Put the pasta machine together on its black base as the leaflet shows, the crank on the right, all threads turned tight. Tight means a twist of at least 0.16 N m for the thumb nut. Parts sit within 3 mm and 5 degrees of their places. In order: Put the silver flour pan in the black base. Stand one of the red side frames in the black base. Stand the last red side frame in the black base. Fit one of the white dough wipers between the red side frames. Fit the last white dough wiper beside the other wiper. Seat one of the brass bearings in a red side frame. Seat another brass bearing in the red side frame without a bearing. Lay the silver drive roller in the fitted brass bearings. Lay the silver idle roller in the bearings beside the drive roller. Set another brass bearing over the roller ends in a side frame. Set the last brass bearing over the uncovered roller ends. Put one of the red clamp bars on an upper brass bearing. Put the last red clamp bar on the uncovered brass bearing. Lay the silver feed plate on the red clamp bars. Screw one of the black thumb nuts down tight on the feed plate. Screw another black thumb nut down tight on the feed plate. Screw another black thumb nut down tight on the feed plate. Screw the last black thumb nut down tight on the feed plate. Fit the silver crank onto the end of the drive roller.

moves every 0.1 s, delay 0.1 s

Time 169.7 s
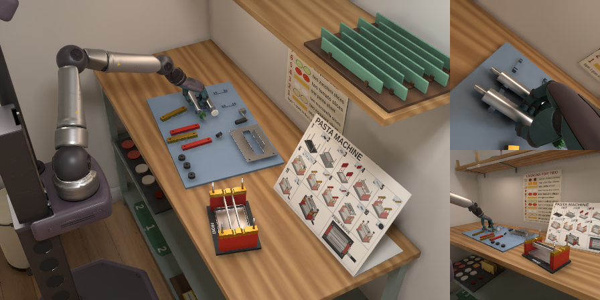C540 R468806694501600500594499534019t515534623i521567626m504568625r488569621l472564609e373723637

R500471499m501493498r500498500
R500479499
R500489499
hold
hold
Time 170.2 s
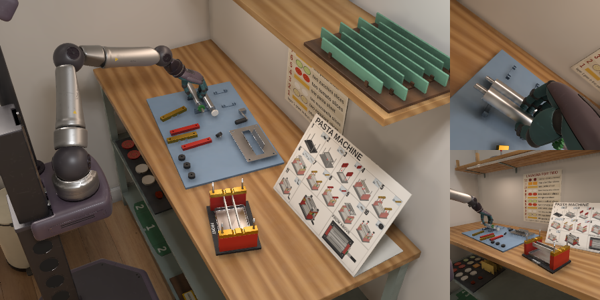C540 R468797694501600500594499534019t516533624i521567626m504568625r488568621l472564609e372720634

hold
R501496489
R504493477
R507489459500501500500
R510485445501502500500
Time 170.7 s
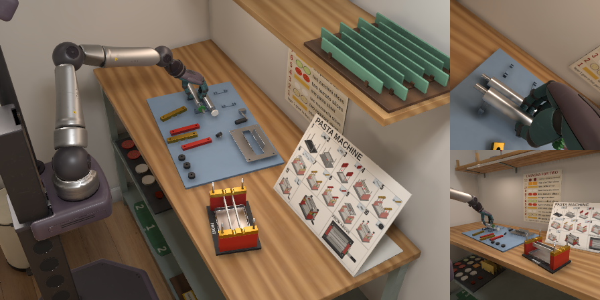C540 R469796688501600500594499534019t516533624i521567626m504568625r488568621l472564609e372716632

R511484436
R512483432500502500500
R512483432e505470467
R512483431499502500500
R512483431500502500500
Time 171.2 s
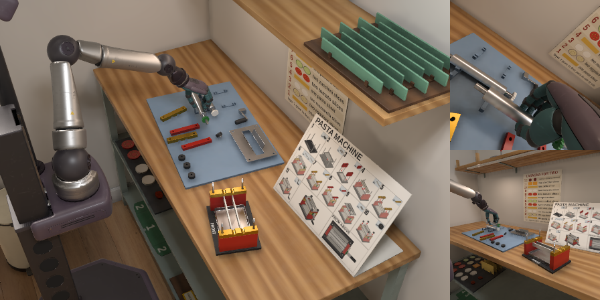C540 R474789662501600500595499531019t516533624i521567626m504568625r488568621l472564609e374703618

R513483431500502500500
R513484431500502500500
R513484431500502500500
R512485431
R512485431500502500500
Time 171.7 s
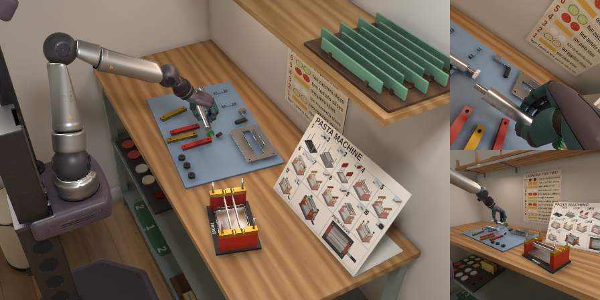C540 R480783634501600500596499528019t516533624i521567626m504568625r488568621l472563609e378692600

R512487431
R512488431499502500500e508489463
R513489430499502500500e508491466
R513490430e508493469
R513492430500502500500e509495472
